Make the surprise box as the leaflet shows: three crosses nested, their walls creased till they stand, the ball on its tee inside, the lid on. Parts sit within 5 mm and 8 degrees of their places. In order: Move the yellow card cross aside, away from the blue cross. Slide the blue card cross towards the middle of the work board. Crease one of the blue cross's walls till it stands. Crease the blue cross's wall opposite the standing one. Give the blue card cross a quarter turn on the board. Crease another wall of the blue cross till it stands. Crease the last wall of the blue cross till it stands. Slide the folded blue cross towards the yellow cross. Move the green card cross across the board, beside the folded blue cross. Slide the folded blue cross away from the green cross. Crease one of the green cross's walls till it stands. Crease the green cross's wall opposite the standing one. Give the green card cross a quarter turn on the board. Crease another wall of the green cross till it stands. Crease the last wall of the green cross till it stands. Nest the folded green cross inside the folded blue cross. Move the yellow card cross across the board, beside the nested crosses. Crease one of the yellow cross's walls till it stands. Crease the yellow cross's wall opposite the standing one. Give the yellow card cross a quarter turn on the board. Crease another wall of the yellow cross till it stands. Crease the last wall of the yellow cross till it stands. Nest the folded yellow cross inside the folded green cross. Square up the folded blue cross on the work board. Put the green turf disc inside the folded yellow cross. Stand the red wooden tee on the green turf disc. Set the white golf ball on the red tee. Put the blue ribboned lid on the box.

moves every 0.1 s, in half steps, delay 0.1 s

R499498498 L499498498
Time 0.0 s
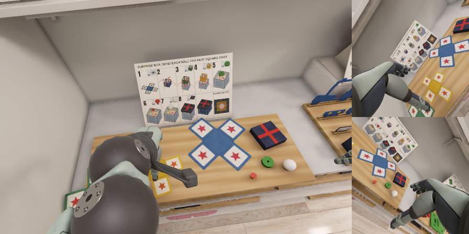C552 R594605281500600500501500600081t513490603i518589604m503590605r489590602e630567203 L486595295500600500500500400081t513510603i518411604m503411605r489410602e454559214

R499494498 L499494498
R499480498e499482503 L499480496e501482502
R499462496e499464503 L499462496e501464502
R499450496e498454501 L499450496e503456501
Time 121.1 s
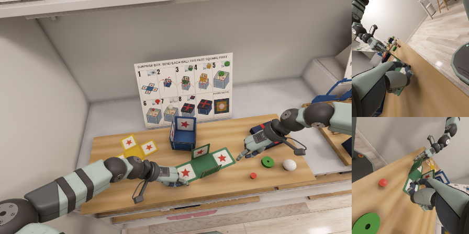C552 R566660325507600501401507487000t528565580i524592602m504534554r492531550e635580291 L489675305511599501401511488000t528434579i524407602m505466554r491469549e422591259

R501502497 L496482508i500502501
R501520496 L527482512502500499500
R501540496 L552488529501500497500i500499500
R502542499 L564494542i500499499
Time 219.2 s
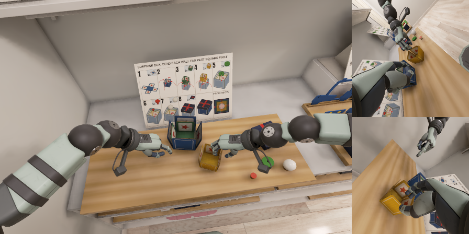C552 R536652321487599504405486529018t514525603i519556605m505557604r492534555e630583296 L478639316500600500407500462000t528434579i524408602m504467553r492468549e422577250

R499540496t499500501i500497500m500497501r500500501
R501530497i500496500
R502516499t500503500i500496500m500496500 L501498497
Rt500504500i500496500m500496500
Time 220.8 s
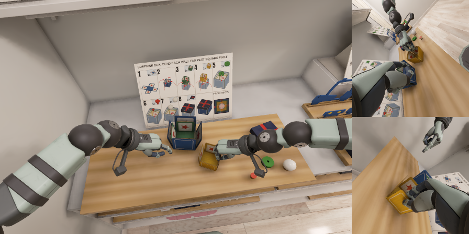C552 R536659321487599504405486529000t513535604i519543605m504542605r492534554e629587298 L478639316500600500407500462000t528434579i524408602m504467553r492468549e422577250

Rt505532481r500500498
Ri496481490r500500498
Rr500500498
hold
R501496497t504531481r500500498
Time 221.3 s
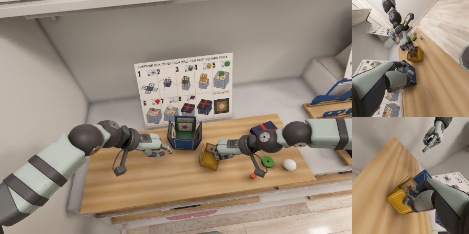C552 R536659321487599504405486529000t513535603i520543605m505542605r492534551e629587298 L478639316500600500407500462000t528434579i524408602m504467553r492468549e422577250

R501486497
R499472498
R499448498r500501498
R501426497
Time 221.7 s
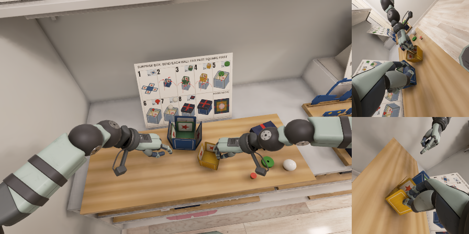C552 R536653322487599504405486529000t513535603i520543605m505542605r492534549e629583296 L478639316500600500407500462000t528434579i524408602m504467553r492468549e422577250

R501418497e508464480
R499416498
R496418506500498500500r500501499
R487422513500496500500
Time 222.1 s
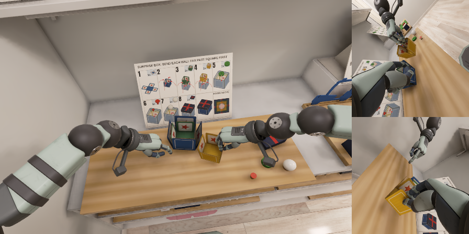C552 R536638322487599504405486529000t513535603i520543605m505542605r492535548e631577293 L478639316500600500407500462000t528434579i524408602m504467553r492468549e422577250

R473442532500492500500
R459466549500490500500
R450486558500488500500
R446496562502486499500
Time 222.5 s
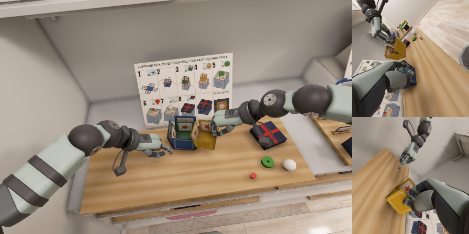C552 R529627330487599503404486523000t513535603i520543605m505542605r492536547e624571294 L478639316500600500407500462000t528434579i524408602m504467553r492468549e422577250

R448500561502486499500
R448498559503486501500
R448498561501486502500
R453498557500488500500
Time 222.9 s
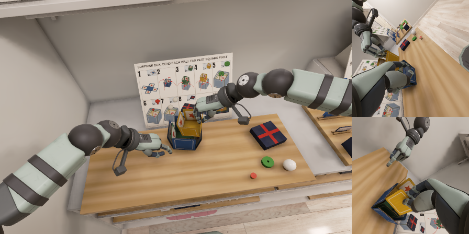C552 R517627343486599502402486512000t513535603i520543605m505542605r492536547e608571301 L478639316500600500407500462000t528434579i524408602m504467553r492468549e422577250

R471498535502492499500
hold
hold
hold
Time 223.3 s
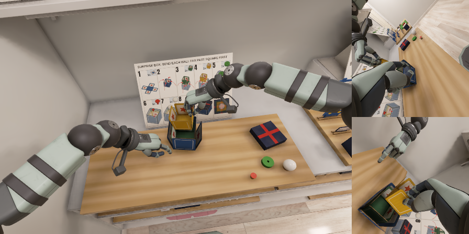C552 R511627350487599501401487507000t513535603i520543605m505542605r492536547e596573303 L477639316500600500407500462000t528434579i524408602m504467553r492468549e422577250

hold
hold
R503506503499500509500
R506512504499500517500
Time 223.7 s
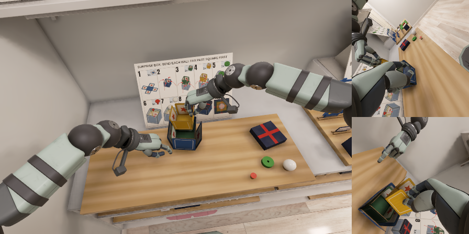C552 R511627350484599501402484507000t513535603i520543605m505542605r492536547e597574304 L477639316500600500407500462000t528434579i524408602m504467553r492468549e422577250

R508516506500498519500
R508516506499498517500
R505532503499498511500e514542512
R502548499
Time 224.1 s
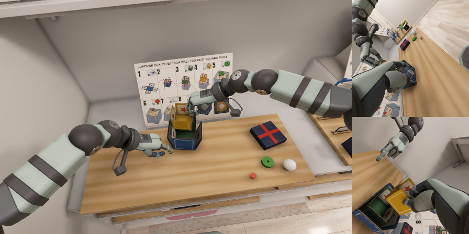C552 R512632352473596500404473506000t513535603i520543605m505542605r492536547e602582306 L478639316500600500407500462000t528434579i524408602m504467553r492468549e422577250

R501558497
R501560497
R499558496501500496500
R497558497498500488500
